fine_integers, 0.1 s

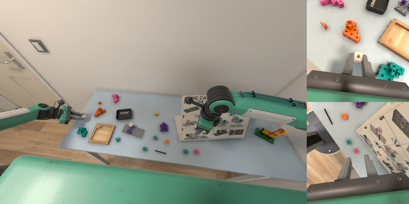R 391 -176 1005, 0 0 -100, 94 -34 0, 32. L 486 545 829, 35 -62 -71, -89 -45 -4, 19. Base. Head 6 50. Camera 131 10 1485, 64 7 -77, 11 -99 0
39091,-17646,100464,25688,18083,87,3174,48602,54496,82900,22066,-13835,9474,1932,0,0,0,1099,8729

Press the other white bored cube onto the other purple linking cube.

39095,-17658,100457,25695,18087,98,3174,48119,51907,84784,20172,-17291,10007,33,-4,-3,-2,1101,8729
